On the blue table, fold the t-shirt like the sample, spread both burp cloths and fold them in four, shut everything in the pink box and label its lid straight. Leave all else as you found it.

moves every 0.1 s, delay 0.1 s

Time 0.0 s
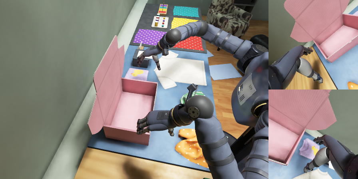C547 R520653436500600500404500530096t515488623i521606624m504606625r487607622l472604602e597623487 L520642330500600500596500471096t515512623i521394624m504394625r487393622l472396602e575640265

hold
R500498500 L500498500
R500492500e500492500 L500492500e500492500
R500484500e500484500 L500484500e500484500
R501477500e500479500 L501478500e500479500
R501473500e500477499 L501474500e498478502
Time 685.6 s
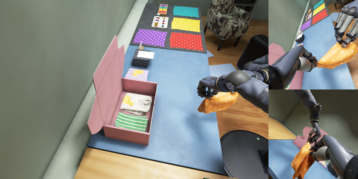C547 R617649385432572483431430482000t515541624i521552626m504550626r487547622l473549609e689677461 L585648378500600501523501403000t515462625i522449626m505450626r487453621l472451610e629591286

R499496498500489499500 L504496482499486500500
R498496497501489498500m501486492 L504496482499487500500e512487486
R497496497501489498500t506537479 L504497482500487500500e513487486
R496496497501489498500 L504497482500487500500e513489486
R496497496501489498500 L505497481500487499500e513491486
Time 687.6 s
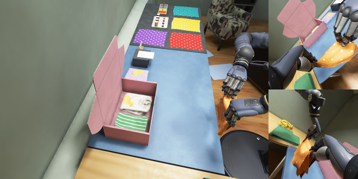C547 R609644374471581449459441430000t514541624i521551626m503550627r487547622l473549609e669639483 L597644342498600495594501467000t515461625i522449626m505450626r487453621l472451610e650580262

R498500499501498500500 L502500497499497500500
hold
hold
hold
B502500500
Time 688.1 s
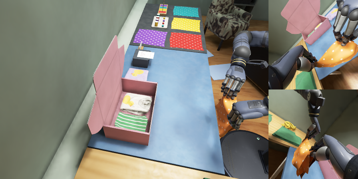C547 R608643373474581448463442427000t514541624i521551626m503550627r487547622l473549609e667637483 L599644340498600494597501474000t515461625i522449626m505450626r487453621l472451610e650580262

B511500500
R499502501 B523500500
B535500500
B546500500
B555500501
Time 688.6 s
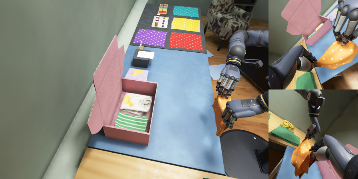C547 R600643374473581448463442427000t514541624i521551626m503550627r487547622l473549609e658637484 L591643342497600494597501474000t515461625i522449626m505450626r487453621l472451610e641580263

B560500501
L499500500 B563500500
B563500500
B561500500
B555500500
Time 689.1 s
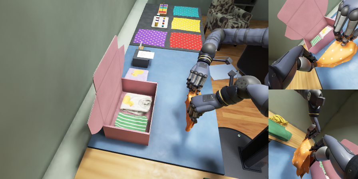C547 R567643380474581448463442427000t514541624i521551626m503550627r487547622l473549609e626637490 L558644348498600494597500474000t515461625i522449626m505450626r487453621l472451610e610580270

B547500500
B537500500
B525500500
B512500500
hold
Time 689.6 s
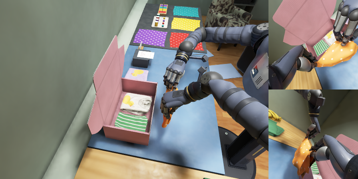C547 R544644385474582448463442428000t514541624i521551626m503550627r487547622l473549609e603637495 L535644353498600493597500474000t515461625i522449626m505450626r487453621l472451610e587580274

hold
hold
hold
hold
hold
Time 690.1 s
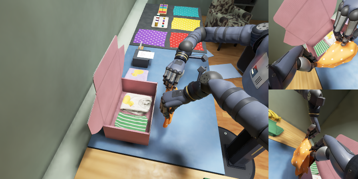C547 R544643385474581448463442427000t514541624i521551626m503550627r487547622l473549609e603637495 L535644353498600494597501474000t515461625i522449626m505450626r487453621l472451610e586580274

hold
hold
hold
R500500500500500500500
R500500500
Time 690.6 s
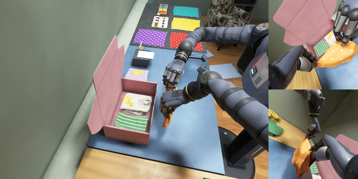C547 R544643385474581448463442427000t514541624i521551626m503550627r487547622l473549609e603637495 L535644353498600494597501474000t515461625i522449626m505450626r487453621l472451610e586580274

hold
hold
hold
hold
hold
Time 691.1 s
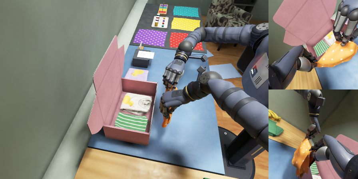C547 R544643385474581448463442428000t514541624i521551626m503550627r487547622l473549609e603637495 L535644353498600494597500474000t515461625i522449626m505450626r487453621l472451610e586580274

hold
hold
hold
hold
hold
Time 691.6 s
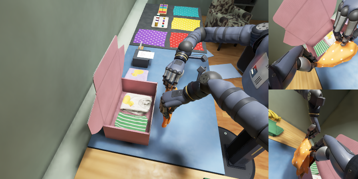C547 R544643385474581448463442428000t514541624i521551626m503550627r487547622l473549609e603637495 L535644353498600494596500474000t515461625i522449626m505450626r487453621l472451610e586580274

hold
hold
hold
R493500502501500500500 L493500501500500501500
R485501503502500499500 L486501502500500502500
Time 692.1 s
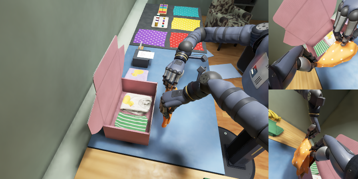C547 R544643385474581448463442428000t514541624i521551626m503550627r487547622l473549609e603637495 L535644353498600494596500474000t515461625i522449626m505450626r487453621l472451610e586580274

R481503503 L483502503500499503500
R481504503502501499500 L482503503500499503500
R482504504502501499500 L483504503501500503500
R483504504502501499500 L484504502501500503500
R484504503502500499500 L485504502500500503500
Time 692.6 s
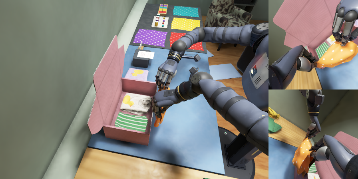C547 R535645386475583451462445426000t514541624i521551626m503550627r487547622l473549609e599635492 L526645355493600494597505474000t515461625i522449626m505450626r487453621l472451610e583581277

R484505503502500499500 L485505502500500503500
R484505503502501499500 L484506502500499503500e494500506
R484506504502501499500 L485506503501499503500e494500507
R485507504502501499500 L486506503500500503500
R485507503503501500500 L486508502500500503500
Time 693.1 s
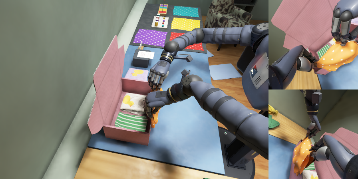C547 R526648388477586454460448424000t514541624i521551626m503550627r487547622l473549609e596635488 L518648356488599494596510475000t515461625i522449626m505450626r487453621l472451610e579581281

R485508503503501500500 L486509502500500503500
R486510503502501499500 L486510502501500503500
R486512503502501499500 L486511502501500503500
R486512504502500499500 L487512502500500503500
R487513503503500499500 L487513502500500503500e492516503
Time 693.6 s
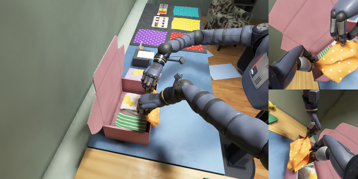C547 R518653389477588458458452423000t514541624i521551626m503550627r487547622l473549609e593636483 L510653357483598495596515475000t515461625i522449626m505450626r487453621l472451610e575585284

R487513503503501499500 L487513502e493518501
R487512503503501499500 L488513501500499502500e493512505
R487512503502501499500 L488512501500499503500e494509505
R488512503503501499500 L488512502500500503500e494508506
R488513503503501498500 L488513502500500503500e494507506
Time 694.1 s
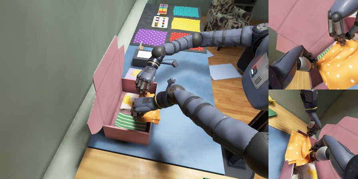C547 R511660390479590461457456421000t514541624i521551626m503550627r487547622l473549609e591637478 L503660359479598494595519475000t515461625i522449626m505450626r487453621l472451610e571591286

R488512503503501498500 L488513501
R488513503504501498500 L489514501501500502500
R488513503504501499500 L489513501501500503500
R488513503504501499500 L489514501500500503500
R489513503504501498500 L489514501
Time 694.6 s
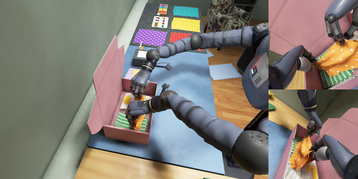C547 R505667391482593467455462419000t514541624i521551626m503550627r487547622l473549609e588637472 L497667360475597495594523475000t515461625i522449626m505450626r487453621l472451610e568596290

R489513503503501498500 L489514501500499502500
R489514503503501499500 L489514501500499503500
R489514504504501498500 L489514501
R489514503504501498500 L489513501500500502500
R489514503504501498500 L490514500500499503500e495507509
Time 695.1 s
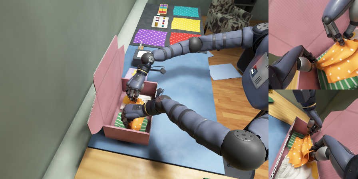C547 R499674393485595472453469418000t514541624i521552626m503550627r487547622l473549609e585637464 L491674361472596495593526475000t515461625i522449626m505450626r487453621l472451610e565602294

R489514503504501498500 L490514500500499503500e495509509
R489514503504501499500 L489514501
R488514503504501499500 L489514500500500502500
R489513503504501498500 L491514500500500502500
R494509503 L494509499500500502500
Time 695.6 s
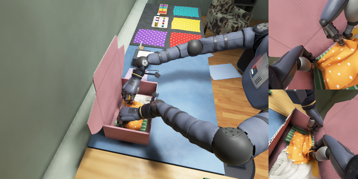C547 R493681394488597478451475417000t514542624i521552626m503550627r487547622l473549609e582635454 L485682362468595494592529476000t515461625i522449626m505450626r487453621l472451610e563607298

hold
hold
hold
R499501502
hold
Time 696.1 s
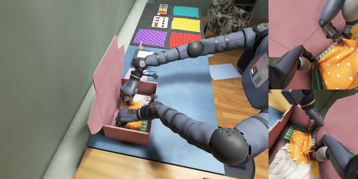C547 R492683394489597480450477416000t514542624i521552626m503550627r487547622l473549609e581634449 L484684363467594495592531475000t515461625i522449626m505450626r487453621l472451610e562609299

hold
R502494503499499502500 L502494497500499498500
R504488504497498503500 L504488496500499497500
R506487504496497503500 L506485496499499497500
R507488503495497503500 L506486495499498497500
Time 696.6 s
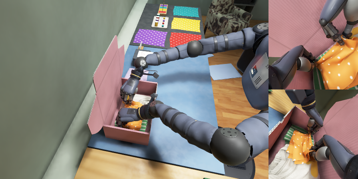C547 R493681394487597478452474416000t514542624i521552626m503551627r487547622l473549609e582635453 L485682362469595495593529476000t515461625i522449626m505450626r487453621l472451610e563607298

R507489503495497503500e504503518 L506487495500498496500e503486496
R507488503495497503500 L507488495500499496500e503485496
R507488503494497503500 L508487495499499496500
R508489503493497503500 L508487495500499496500
R509489502493497503500 L508488494500499496500
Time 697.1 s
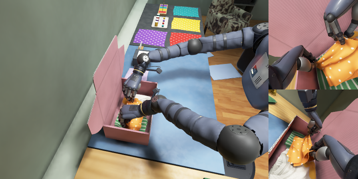C547 R496674394483593467459463416000t514542624i521552626m503551627r487547622l473549609e584637461 L489675361475597494595523477000t515461625i522449626m505450626r487453621l472451610e564600297

R510489502493497503500 L509488495500499496500
R510490501492497503500 L510489495500499496500
R511491501492496503500 L510489495500500496500
R511491501493496503500 L510490495500500496500
R511492501493497503500 L511491495500499496500
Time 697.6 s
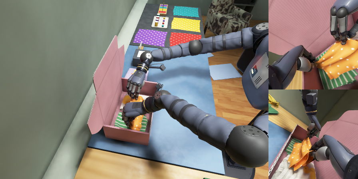C547 R502668393481586453467449420000t514541624i521551626m503551627r487547622l473549609e588643466 L494669360482598494596516478000t515461625i522449626m505450626r487453621l472451610e566595293

R512493500494497503500 L511492495500499496500
R512493500495497502500 L512492496500499495500
R512493500495497502500 L512493496500499495500
R512493500494496502500 L513493496500499495500e506492494
R513495499494496501500 L513493495501499496500e506492494
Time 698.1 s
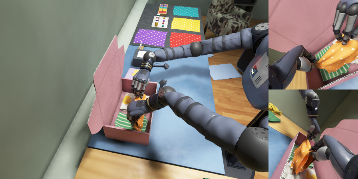C547 R508664392480579443475439425000t514541624i521551626m503550627r487547622l473549609e592648470 L501665358490599495597509479000t515461625i522449626m505450626r487453621l472451610e569592290

R513495499495497501500 L513495496501500496500
R508497500497498501500 L508497497500500497500
hold
hold
L500500499
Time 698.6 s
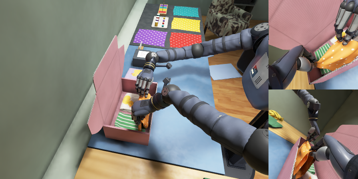C547 R513662391481575436480433428000t514541624i521551626m503550627r487547622l473549609e595651471 L506662357495600495598504480000t515461625i522449626m505450626r487453621l472451610e571590288

hold
R501499501
hold
hold
hold
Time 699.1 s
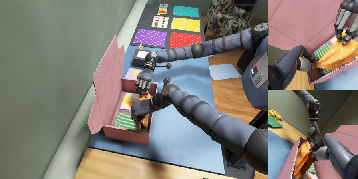C547 R513662391482575436480433428000t514541624i521551626m503550627r487547622l473549609e595651471 L506662357496600495598503480000t515461625i522449626m505450626r487453621l472451610e571590288

hold
hold
hold
hold
hold
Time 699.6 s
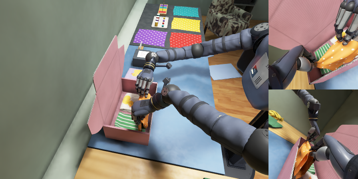C547 R513662391482575436480433428000t514541624i521551626m503550627r487547622l473549609e595651471 L506662357496600495598503480000t515461625i522449626m505450626r487453621l472451610e571590288

hold
hold
R496504502501501500500 L497504500500500501500
R492508502503502499500 L494508501501500502500
R490509503504502498500 L492509501501500503500
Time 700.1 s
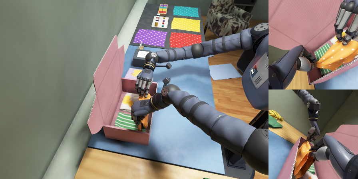C547 R512662391481575436480434428000t514541624i521551626m503550627r487547622l473549609e595651470 L505663357495600495598504480000t515461625i522449626m505450626r487453621l472451610e571590288

R490508503504503498500 L491509502500500504500
R490508502505504499500 L490508502499500504500
R490507502506504498500 L490508502499501504500
R490507503507504498500 L489508502500501504500
R489507503507504498500 L489508501500500504500
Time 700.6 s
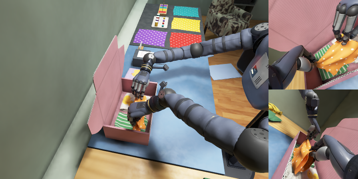C547 R507667392481580444474441424000t514541624i521551626m503550627r487547622l473549609e592648468 L500668358489599495597510479000t515461625i522449626m505450626r487453621l472451610e568593290

R490507502506504498500 L490508501499500504500
R490507503506504498500 L490508501499500504500
R490508503507504497500 L490509501500500504500
R490508503508505497500e493487497 L490508501500500505500e497505506
R490509503507505497500e493488496 L490509501500500505500
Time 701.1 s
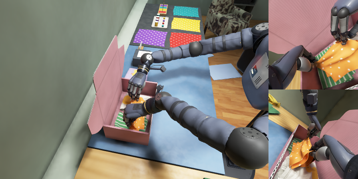C547 R502671393482587455466451420000t514542624i521551626m503550627r487547622l473549609e588644465 L494672360482598495596517478000t515461625i522449626m505450626r487453621l472451610e566598293

R490509504507504497500 L490509501499500504500
R490510503507504497500 L491510500499500504500
R490509503507505498500 L491510500500501504500
R491510503507504498500 L491510500500500504500
R491510504506504497500 L492511499500500504500
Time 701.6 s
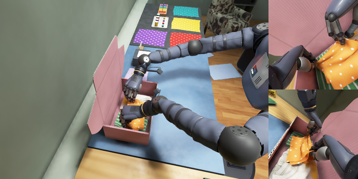C547 R497676393484593467458463417000t514542624i521552626m503551627r487547622l473549609e585638461 L489677361474596495594524477000t515461625i522449626m505450626r487453621l472451610e564601296

R492511504506504497500 L491511499500500504500
R492511503506503498500 L492511499499500503500
R492511503505503498500 L492511499499500503500
R493511504505503498500 L493510499500500503500
R496507504 L495507498
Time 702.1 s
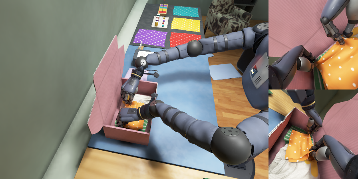C547 R492682394487596476452473417000t514542624i521552626m503551627r487547622l473549609e582635453 L484683362469595494593529476000t515461625i522449626m505450626r487453621l472451610e562607299

R499503503502501499500
hold
hold
hold
R500500500500500500500 L500500500500500500500
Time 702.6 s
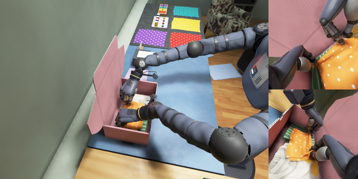C547 R492684394488597479450475417000t514542624i521552626m503551627r487547622l473549609e581634450 L483684363467594495592531476000t515461625i522449626m505450626r487453621l472451610e562609300

hold
hold
hold
R500500500500500500500 L500500500
hold
hold
